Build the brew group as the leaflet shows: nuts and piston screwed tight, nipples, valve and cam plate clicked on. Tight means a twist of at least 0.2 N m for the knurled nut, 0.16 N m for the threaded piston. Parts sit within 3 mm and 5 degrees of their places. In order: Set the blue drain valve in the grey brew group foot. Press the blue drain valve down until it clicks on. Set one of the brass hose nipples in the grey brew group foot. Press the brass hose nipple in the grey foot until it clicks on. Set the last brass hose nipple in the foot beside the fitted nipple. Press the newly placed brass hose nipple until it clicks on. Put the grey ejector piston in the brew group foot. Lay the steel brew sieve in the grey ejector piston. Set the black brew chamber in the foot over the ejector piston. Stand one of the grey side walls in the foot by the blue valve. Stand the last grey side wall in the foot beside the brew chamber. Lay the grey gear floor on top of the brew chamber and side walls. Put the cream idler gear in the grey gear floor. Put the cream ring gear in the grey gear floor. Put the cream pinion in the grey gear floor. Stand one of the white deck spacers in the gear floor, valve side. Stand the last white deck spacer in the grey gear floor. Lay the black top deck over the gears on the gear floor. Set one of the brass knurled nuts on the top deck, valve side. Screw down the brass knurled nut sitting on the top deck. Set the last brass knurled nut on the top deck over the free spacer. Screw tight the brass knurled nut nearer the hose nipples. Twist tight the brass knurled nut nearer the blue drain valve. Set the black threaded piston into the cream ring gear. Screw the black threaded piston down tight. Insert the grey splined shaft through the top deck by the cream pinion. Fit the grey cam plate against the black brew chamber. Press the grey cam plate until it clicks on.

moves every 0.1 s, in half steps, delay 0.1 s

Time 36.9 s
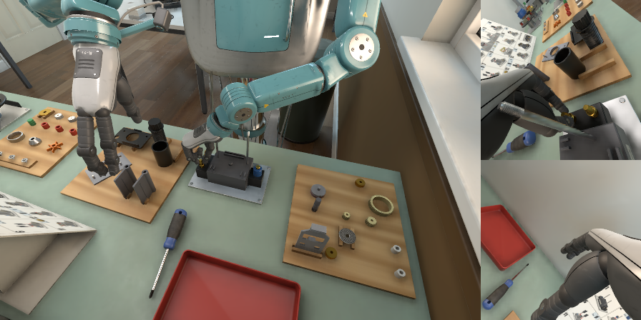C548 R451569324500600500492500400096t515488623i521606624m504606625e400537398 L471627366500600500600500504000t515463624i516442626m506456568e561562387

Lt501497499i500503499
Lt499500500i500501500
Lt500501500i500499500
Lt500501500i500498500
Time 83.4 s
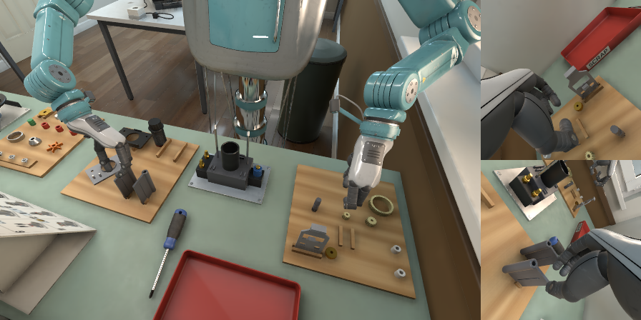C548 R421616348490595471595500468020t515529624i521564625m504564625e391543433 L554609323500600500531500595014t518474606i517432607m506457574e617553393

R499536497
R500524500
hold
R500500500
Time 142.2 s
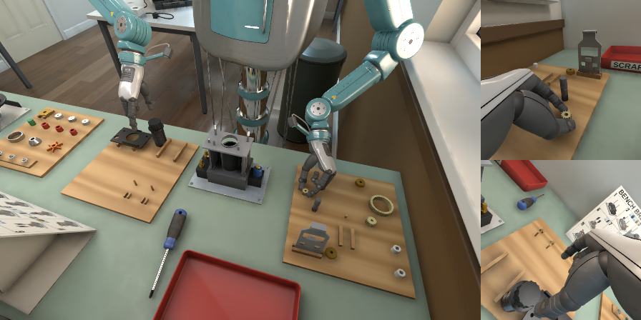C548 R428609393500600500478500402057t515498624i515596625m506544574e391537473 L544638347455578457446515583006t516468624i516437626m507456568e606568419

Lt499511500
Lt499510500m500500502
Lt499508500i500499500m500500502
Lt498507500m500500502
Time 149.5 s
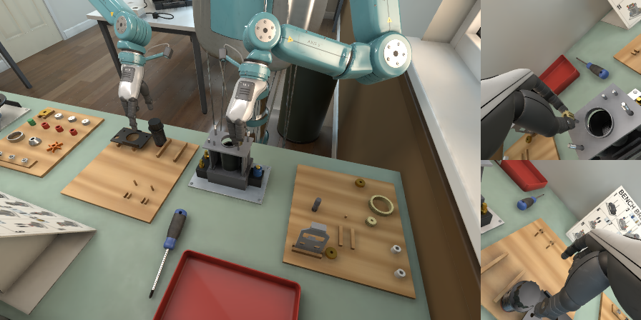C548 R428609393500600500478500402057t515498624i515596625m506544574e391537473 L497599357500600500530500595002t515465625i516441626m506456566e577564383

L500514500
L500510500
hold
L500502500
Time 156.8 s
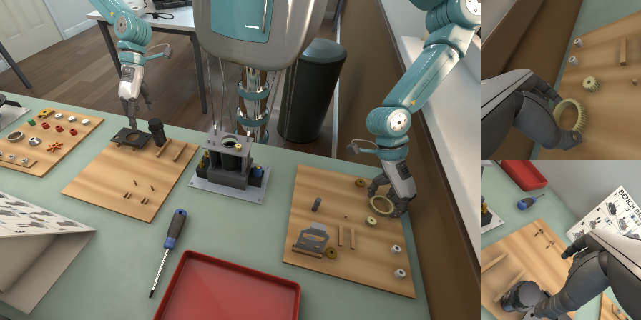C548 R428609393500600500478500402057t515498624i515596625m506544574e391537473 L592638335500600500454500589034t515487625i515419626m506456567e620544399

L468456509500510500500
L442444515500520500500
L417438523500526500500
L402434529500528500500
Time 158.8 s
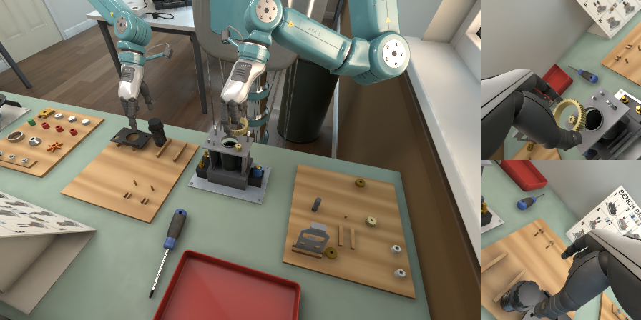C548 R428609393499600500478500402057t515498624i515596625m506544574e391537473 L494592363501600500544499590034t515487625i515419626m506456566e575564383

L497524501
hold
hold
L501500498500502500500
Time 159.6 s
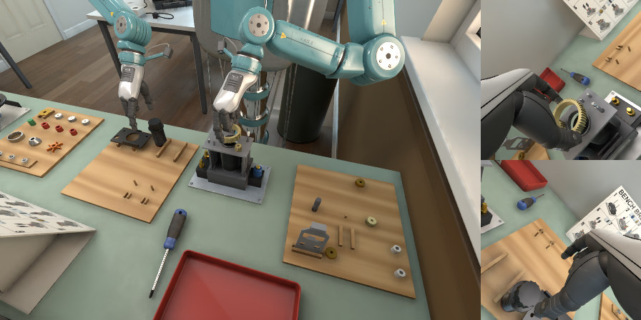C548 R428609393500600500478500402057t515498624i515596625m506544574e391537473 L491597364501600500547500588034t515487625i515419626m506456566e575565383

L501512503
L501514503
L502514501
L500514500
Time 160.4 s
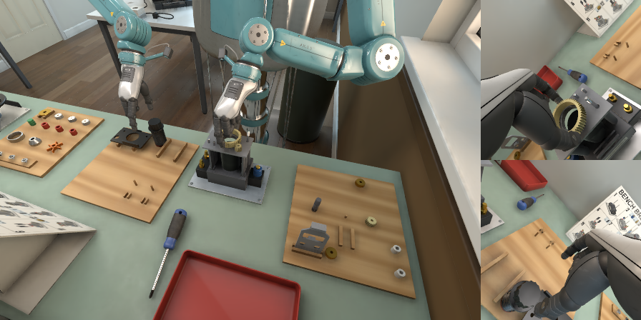C548 R428609393500600500478500402057t515498624i515596625m506544574e391537473 L492602364501600500547500588034t514487624i515419626m506456566e576566385

hold
hold
hold
Lt500497500i500502500
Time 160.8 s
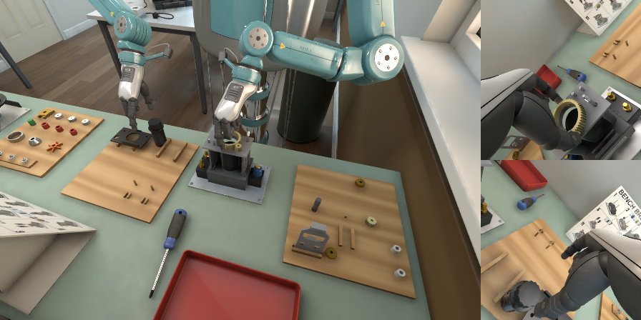C548 R428609393500600500478500402057t515498624i515596625m506544574e391537473 L492603364501600500547500588034t514487624i515419626m506456566e576567385

Lt500501500i500501500
Li500499500
Lt500502500i500498500
Lt500502500i500497500
Lt500503500i500497500
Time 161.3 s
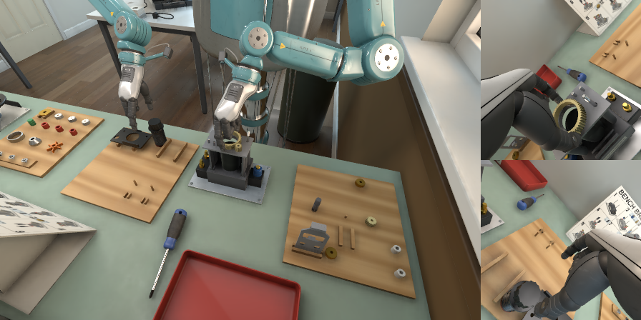C548 R428609393500600500478500402057t515498624i515596625m506544574e391537473 L492603364501600500547500588037t514489624i515417626m506456566e576567385

Lm500500502
Lt501502500m500501505
L500498500m500500505
Lm500500505
L500492500m500500503
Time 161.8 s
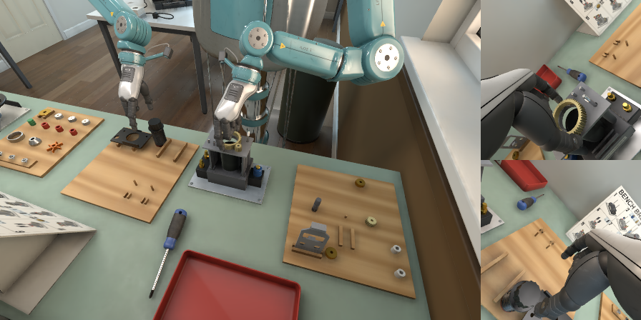C548 R428609393500600500478500402057t515498624i515596625m506544574e391537473 L492603364501600500547500588041t515492624i515415626m506456571e576567385

L500480500
L506460496500498500500t500494500i500504499m500500501
L519440490500494500500t500488500i500509499
L545442479500486500500t500488500i500511500
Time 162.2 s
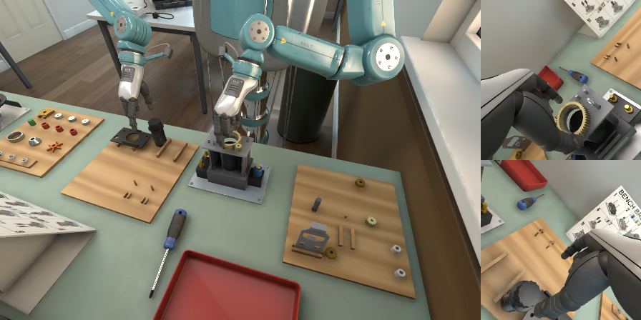C548 R428609393500600500478500402057t515498624i515596625m506544574e391537473 L492599364500600500546500589040t515491624i515416626m506456574e575566384

L576464466500480500500t500490500i500511500e558470489
L598492456500476500500t500490499i501512499m500500499
L608514451500476500500t500502500i500501500m500500501
L608530451500478500500t500499500i500500501m500500501
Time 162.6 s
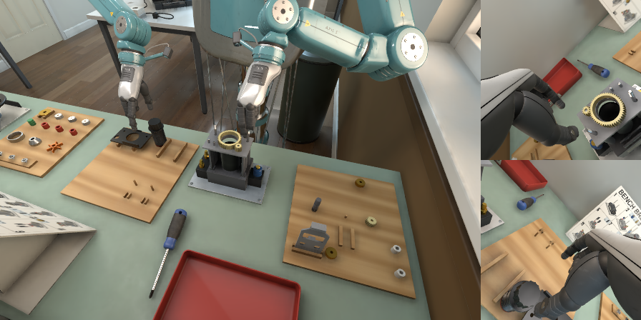C548 R428609393500600500478500402057t515498624i515596625m506544574e391537473 L507591357500600500534500594019t515477624i515430625m506456574e586560383

L606538450500478500500t501486496i502515496m500500499
L604544451500478500500t500499500i500501500m499500500
L601546453500478500500e569446517
L601548454500478500500m500500501
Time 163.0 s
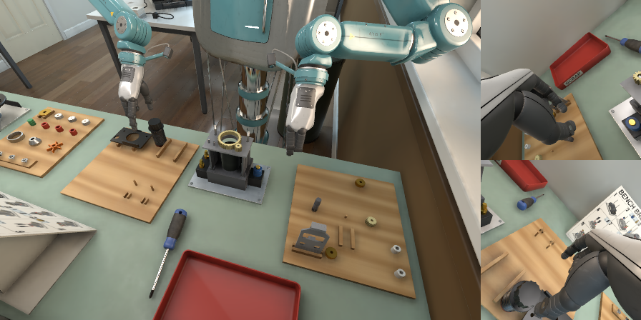C548 R428609393500600500478500402057t515498624i515596625m506544574e391537473 L529598347500600500518500598007t516470622i516439624m506456573e606551388

L601550453500480500500t500503501
L601554454500480500500
L601556454498478499500
L598558456498478499500
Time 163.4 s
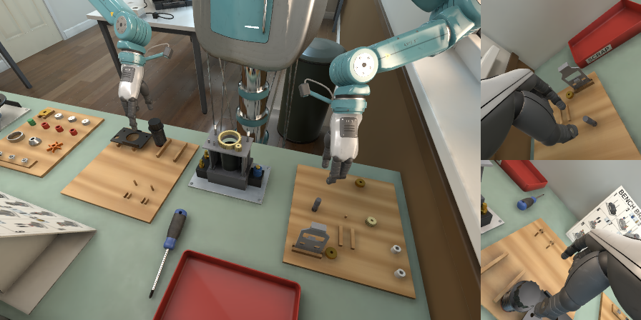C548 R428609393500600500478500402057t515498624i515596625m506544574e391537473 L551609337499600501503499600018t515477624i515430625m506456574e617541391

L597560457501480498500
L590558459500480500500
L582556464500480500500
L563548472498482499500e492518503
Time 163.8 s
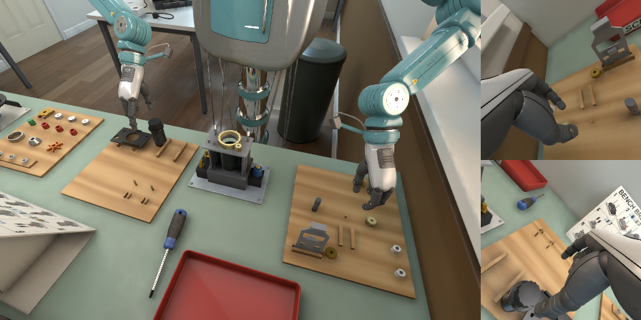C548 R428609393500600500478500402057t515498624i515596625m506544574e391537473 L571622328499600501488499599018t515477624i515430625m506456574e619539393

L539536483498488499500
L518522492
L506508496500498500500
hold
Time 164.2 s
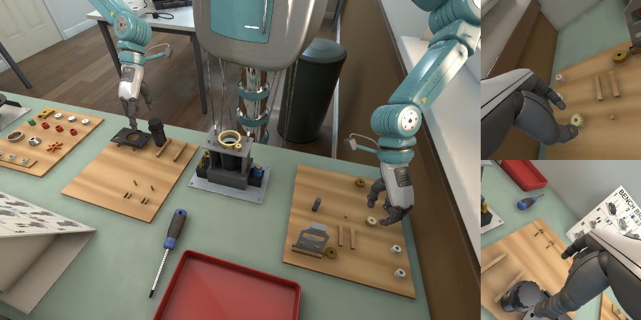C548 R428609393500600500478500402057t515498624i515596625m506544574e391537473 L581630324499600500479500598018t515477624i515430625m506456574e618542394

hold
L499500502
L499510502501500498500
L498524499
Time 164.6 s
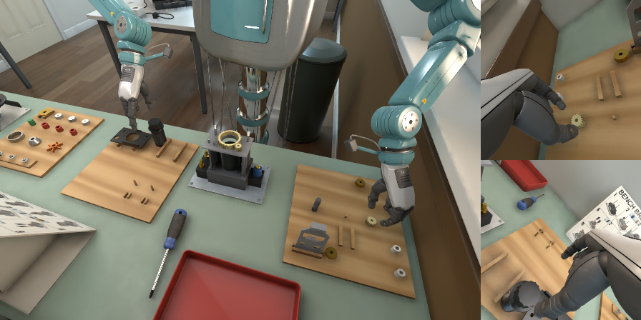C548 R428609393500600500478500402057t515498624i515596625m506544574e391537473 L581630323499600500478500598018t515477624i515430625m506456574e617543394

L499534497499500497500
L499538497
L498530499
hold
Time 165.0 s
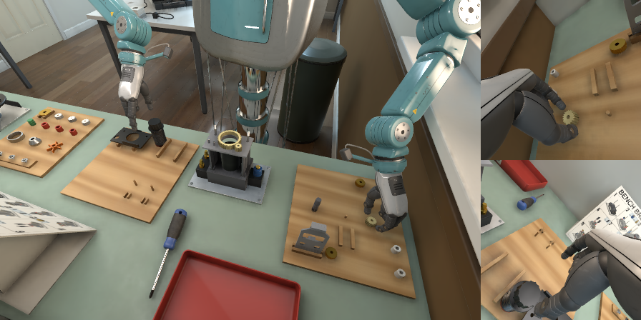C548 R428609393500600500478500402057t515498624i515596625m506544574e391537473 L581637323501600500478500598018t515477624i515430625m506456574e614548395

L500504500
hold
L500500500t500494500i500505500
hold
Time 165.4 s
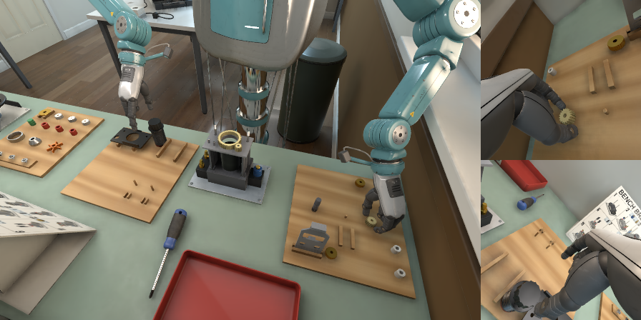C548 R428609393500600500478500402057t515498624i515596625m506544574e391537473 L581638323501600500478500598018t515477624i515430625m506456574e613550395

Lt500494500i500505500
Lt500495500i500505500
Lt500496500i500505500
Lt500496500i500505500
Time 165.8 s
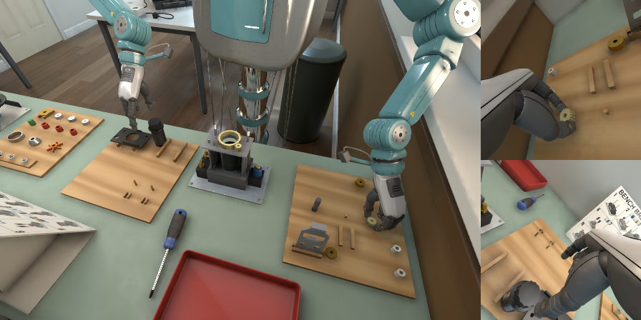C548 R428609393500600500478500402057t515498624i515596625m506544574e391537473 L581638323501600500478500598008t515470625i515436626m506456574e613550395

Lt500497499i500503499
Lt500495498i501505498m500500497
hold
Lt500493498i501507498m500500497
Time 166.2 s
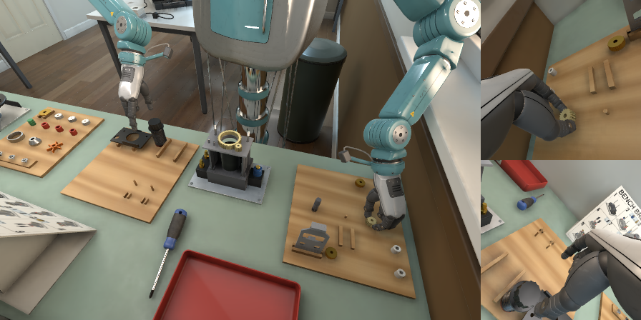C548 R428609393500600500478500402057t515498624i515596625m506544574e391537473 L581638323501600500478500598007t515469624i516438625m506456573e613549395

Lm500500497
Lm500500497
hold
L500492500i501506499m500500497
L500478500
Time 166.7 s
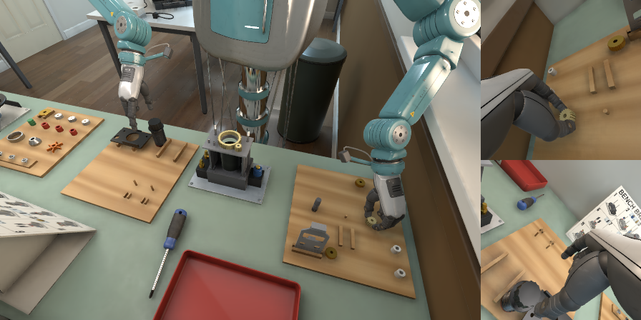C548 R428609393500600500478500402057t515498624i515596625m506544574e391537473 L581638323501600500478500598007t515469624i515438625m506456569e614549395

L485458500500516500500
L457440500500544500500
L426432502502570501500
L403434506502584501500
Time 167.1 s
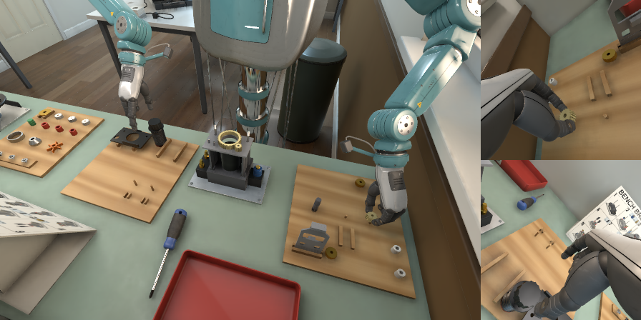C548 R428609393500600500478500402057t515498624i515596625m506544574e391537473 L577630323501600500493500600007t515469624i516438626m507456567e617543393

L391440512502590501500
L387444517502590501500
L388448521502588501500
L388452526502588501500
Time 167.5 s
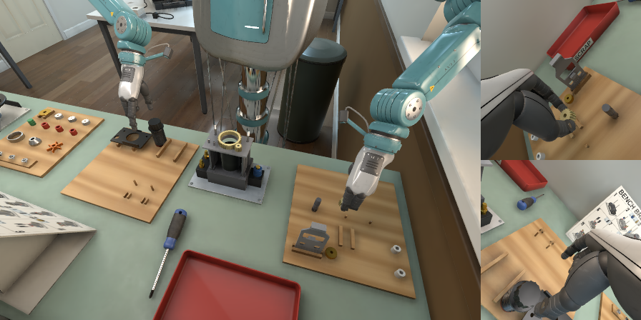C548 R428609393499600500478500402057t515498624i515596625m506544574e391537473 L555617326501600500553499585007t515469624i516438626m507456567e617534386

L387454530501588503500
L384454535501590503500
L382456541501592503500
L384458548502594501500
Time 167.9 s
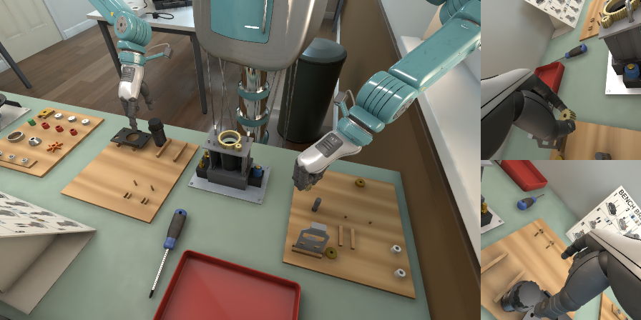C548 R428609393499600500478500402057t515498624i515596625m506544574e391537473 L532607332501600500593499536007t515469624i516438626m507456567e609535378

L386460553502596501500
L389464556502596501500
L391468561500596500500
L393474567500598500500
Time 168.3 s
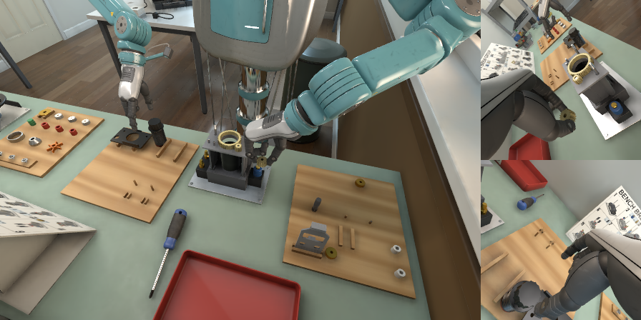C548 R428609393499600500478500402057t515498624i515596625m506544574e391537473 L507599343501600500595499468007t515469624i516438626m507456567e588542369

L401482568500598500500e357496474
L418494564500592500500
L438506552500576500500
L462516534502548501500t501494499
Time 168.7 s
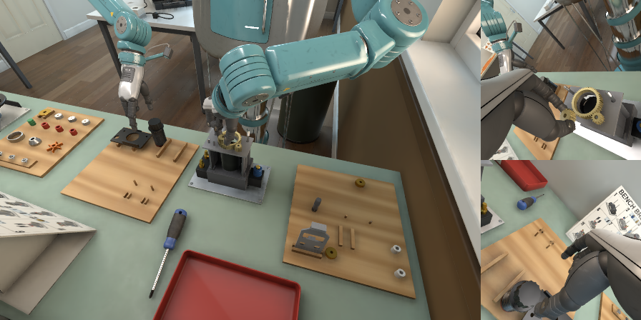C548 R428609393499600500478500402057t515498624i515596625m506544574e391538473 L487595357501600500551499414007t515469624i516438626m507456567e559542364

L485518516500522500500
L498512506500508500500
hold
L500502500
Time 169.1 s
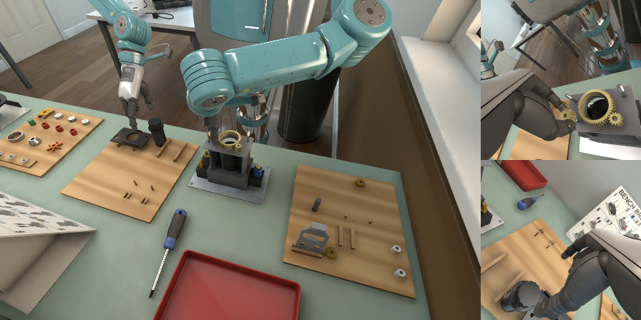C548 R428609393499600500478500402057t515498624i515596625m506544574e391537473 L482598361501600500529500404007t515469624i516438626m507456567e548543365

hold
L501502498
L502508496
L503512497
L503514499
